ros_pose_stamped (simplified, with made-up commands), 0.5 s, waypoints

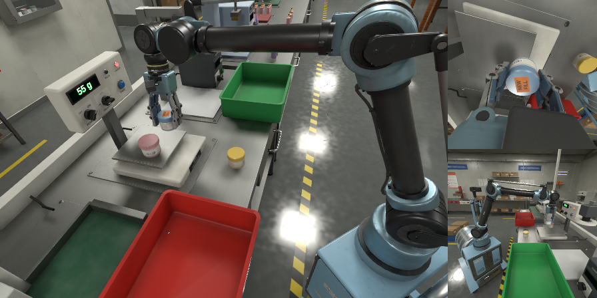R 836 490 172, -13 12 -98, -70 -71 1, 61. Camera 138 588 636, 68 -28 -67, -45 -89 -8
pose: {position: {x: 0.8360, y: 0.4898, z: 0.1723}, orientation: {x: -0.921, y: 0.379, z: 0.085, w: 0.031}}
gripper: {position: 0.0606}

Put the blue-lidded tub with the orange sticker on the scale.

pose: {position: {x: 0.8857, y: 0.5140, z: 0.1149}, orientation: {x: -0.921, y: 0.379, z: 0.082, w: 0.034}}
gripper: {position: 0.0547}
